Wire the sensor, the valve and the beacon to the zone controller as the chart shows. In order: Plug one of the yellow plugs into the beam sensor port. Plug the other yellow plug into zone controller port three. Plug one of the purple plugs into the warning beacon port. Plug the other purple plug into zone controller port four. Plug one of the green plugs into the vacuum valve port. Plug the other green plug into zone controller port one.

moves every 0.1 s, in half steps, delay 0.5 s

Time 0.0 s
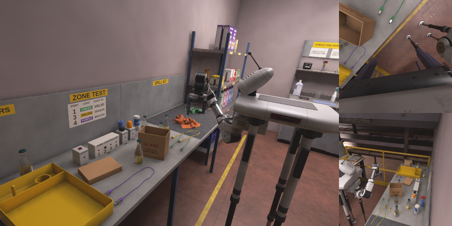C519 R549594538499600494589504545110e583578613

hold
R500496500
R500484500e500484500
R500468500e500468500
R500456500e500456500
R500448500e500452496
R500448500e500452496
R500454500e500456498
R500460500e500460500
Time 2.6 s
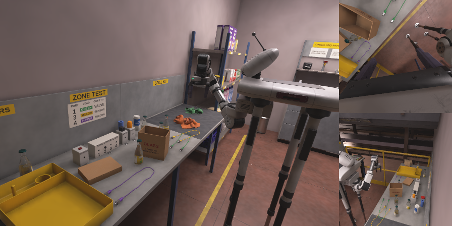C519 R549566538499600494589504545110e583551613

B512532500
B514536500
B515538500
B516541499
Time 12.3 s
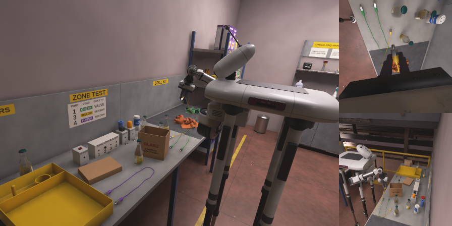C519 R530582595481595526408474530018e620566564

R470376526546480497500e421494540
R468376526548482496500e411494539
R466380527546484495500e410490531
R466384527542488495500e419482518
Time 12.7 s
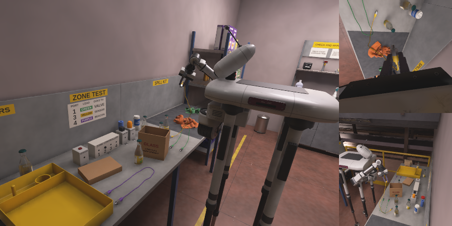C519 R526559599473584547406467506018e611564569

R472398524534492495500e434474505
R475418520524494496500e444476500
R481440515e456476495
R485456511506500500500e463480495
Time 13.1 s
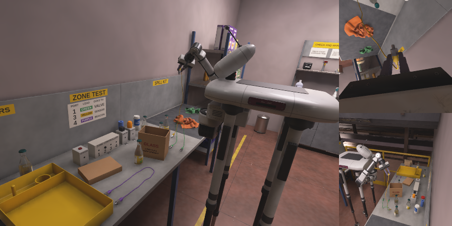C519 R519530604465564568406473478018e595562578

R490470507504500500500e475486494
R494480504
R496490502
R498496500
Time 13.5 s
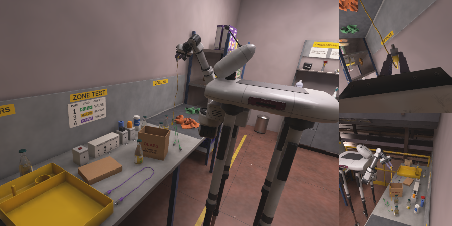C519 R513509609461548579408483465018e580557580

hold
hold
hold
hold
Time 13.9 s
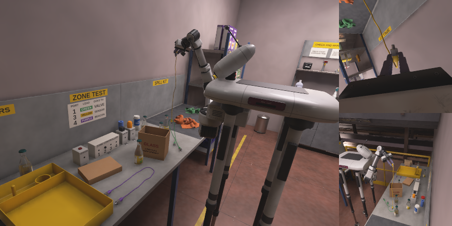C519 R510502611461546580408484465018e575553578

hold
hold
hold
hold
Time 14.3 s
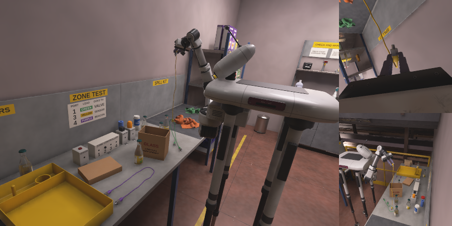C519 R510501611461546580408484465018e574553578

hold
hold
hold
hold
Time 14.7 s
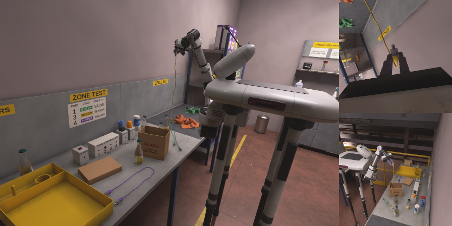C519 R510501611461546580408484465018e574553578

hold
hold
R508498523504498494500e496506504
R516496549509492481500e502508506
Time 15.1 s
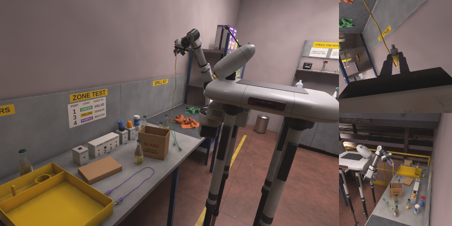C519 R510501611461546580408484465018e574553578

R524496572519484460500e506506504
R531494586528478440500e502504502
R533494592531474429500e496504502
R531494592531474427500e498498500
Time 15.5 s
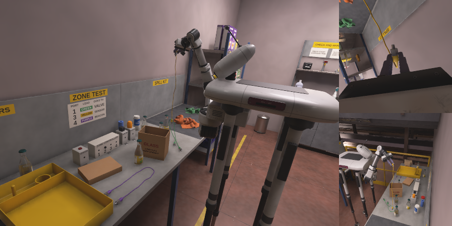C519 R510501611461546580408484465018e574553578

R531494592529474428500e496496498
R533492592526472426500e488494497
R533492592526472424500e484490495
R531492590525474428500e479488494
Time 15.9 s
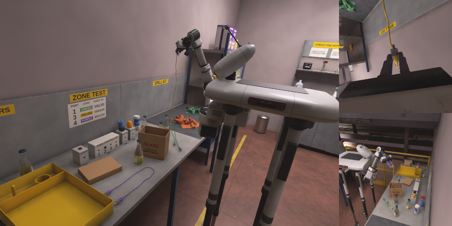C519 R515500625465546582412514455018e575554579

R526494576516482449500e479488494
R520496559510490471500e485486493
R513496533505496488500e492490495
hold
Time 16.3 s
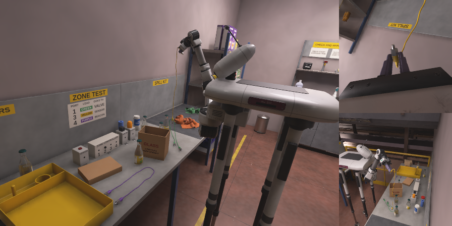C519 R522499644474546585443564448018e573553578

hold
hold
hold
hold
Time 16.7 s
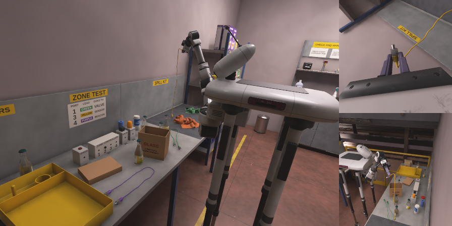C519 R527497659479544587477584451018e569550577

hold
hold
hold
hold
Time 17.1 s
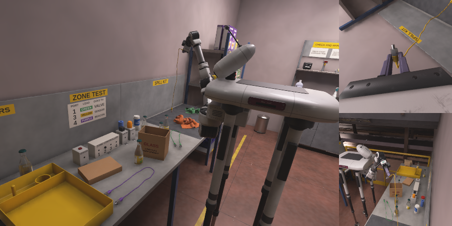C519 R528497662480544588480586453018e568550576

hold
hold
hold
hold
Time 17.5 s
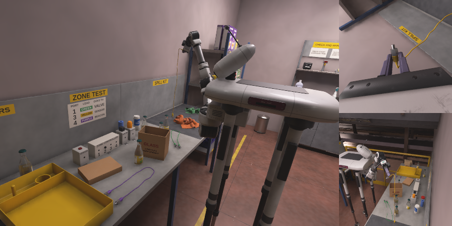C519 R528497662480544588480586452018e568550576

hold
hold
hold
hold
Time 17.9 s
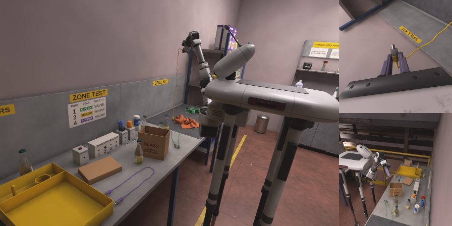C519 R528497662480544588480586452018e568550576

hold
hold
hold
hold
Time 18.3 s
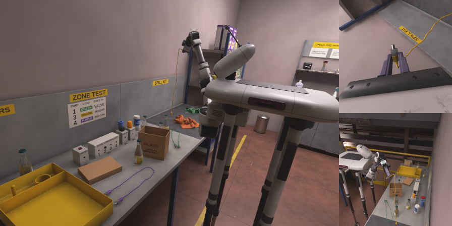C519 R528497662480544588480586452018e568550576

hold
hold
hold
hold
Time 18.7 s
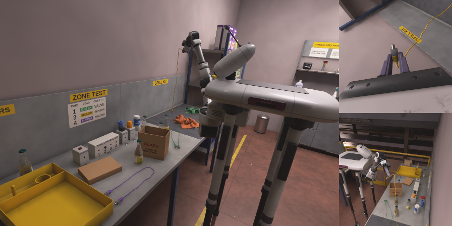C519 R528497662480544588480586452018e568550576

hold
hold
hold
hold
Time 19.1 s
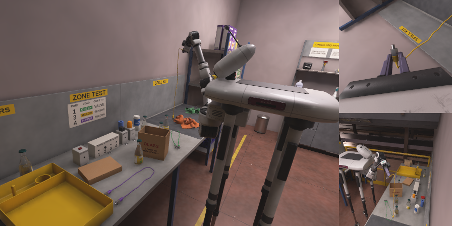C519 R528497662480544588480586452018e568550576

hold
hold
hold
hold
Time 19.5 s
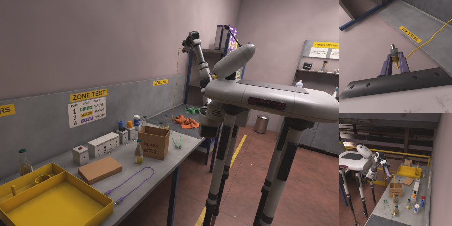C519 R528497662480544588480586452018e568550576

hold
hold
hold
hold
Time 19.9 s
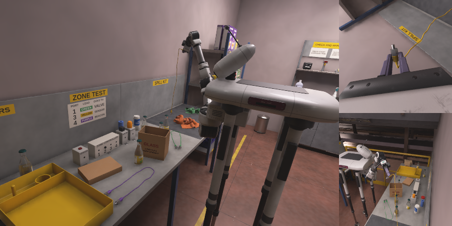C519 R528497662480544588480586452018e568550576

hold
hold
hold
hold
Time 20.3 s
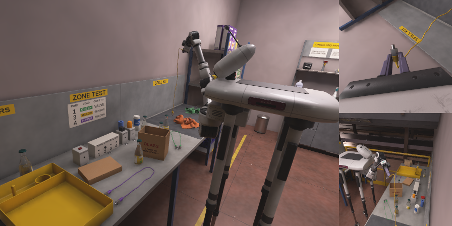C519 R528497662480544588480586452018e568550576

hold
hold
hold
hold
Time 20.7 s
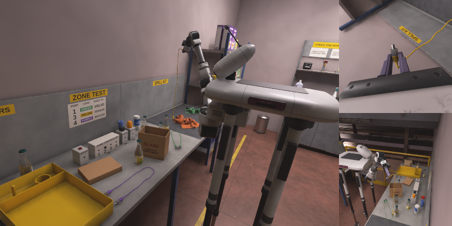C519 R528497662480544588480586452018e568550576

hold
hold
hold
hold
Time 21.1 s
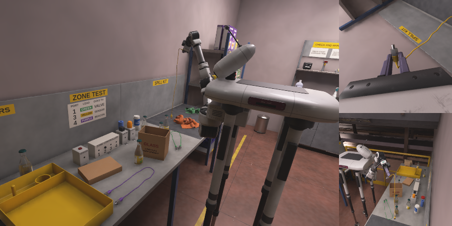C519 R528497662480544588480586452018e568550576

hold
hold
hold
hold
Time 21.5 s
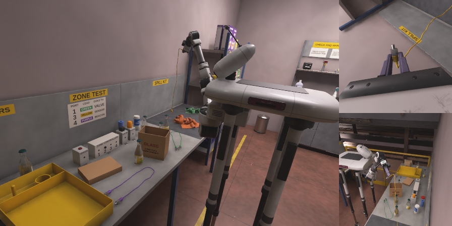C519 R528497662480544588480586452018e568550576

hold
hold
hold
hold
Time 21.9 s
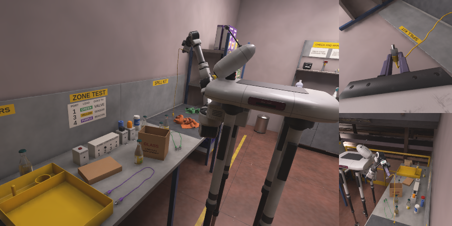C519 R528497662480544588480586452018e568550576

hold
hold
hold
hold
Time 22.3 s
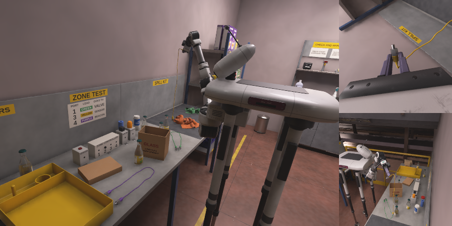C519 R528497662480544588480586452018e568550576

hold
hold
hold
hold
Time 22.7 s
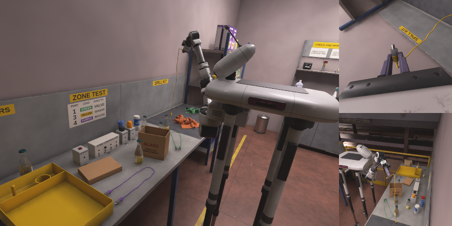C519 R528497662480544588480586452018e568550576

hold
hold
hold
hold
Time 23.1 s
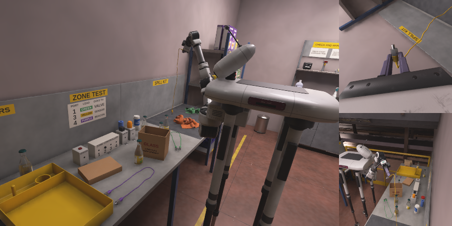C519 R528497662480544588480586452018e568550576

hold
hold
hold
hold
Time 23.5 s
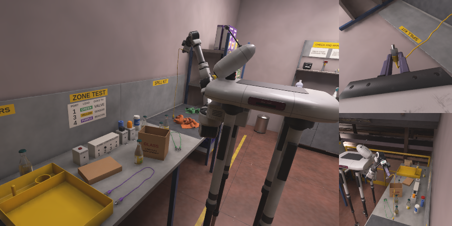C519 R528497662480544588480586452018e568550576

hold
hold
hold
hold
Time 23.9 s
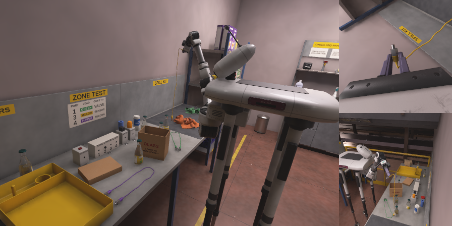C519 R528497662480544588480586452018e568550576

hold
hold
hold
hold
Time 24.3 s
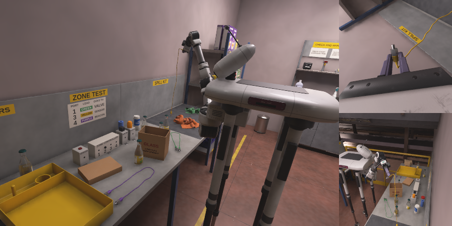C519 R528497662480544588480586452018e568550576

hold
hold
hold
hold
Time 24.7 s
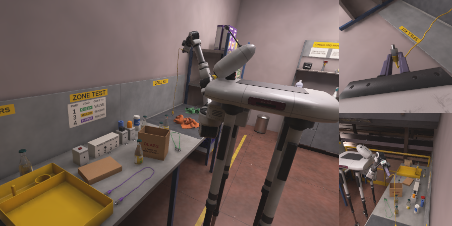C519 R528497662480544588480586452018e568550576

hold
hold
hold
hold
